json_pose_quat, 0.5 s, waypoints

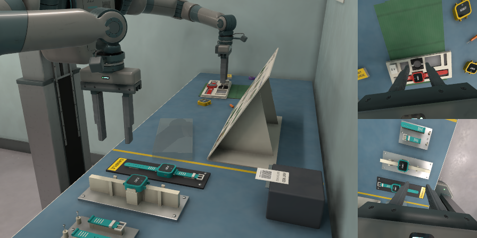R 392 -410 136, -1 0 -100, -100 -8 1, 57. L 481 475 58, 0 0 -100, 6 -100 0, 55. Base. Camera 769 -1043 472, -30 88 -38, 95 32 -1
{"right": {"position": [0.392, -0.410, 0.136], "rotation": [0.002, 0.735, -0.678, -0.002], "gripper": 0.057}, "left": {"position": [0.481, 0.475, 0.058], "rotation": [0.001, -1.000, -0.029, 0.001], "gripper": 0.055}, "base": [0.000, 0.000, 0.000]}

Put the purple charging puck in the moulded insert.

{"left": {"position": [0.486, 0.487, 0.091], "rotation": [0.003, -0.993, -0.120, -0.011]}}
